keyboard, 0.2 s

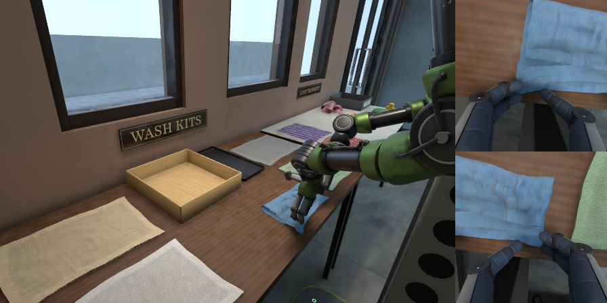R 377 493 804, -9 100 4, 48 1 88, 27, tips 0 -23 146, 12 21 147, -12 22 147. L 255 499 648, -7 100 2, 66 3 75, 27, tips 0 22 145, 12 -22 147, -12 -22 147. Base. Camera 546, 2 41 91, 100 -4 0

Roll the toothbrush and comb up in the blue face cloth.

R> d1 f2 s2 k1 e6 l2 x1 L> d1 f1 s3 q5 l1
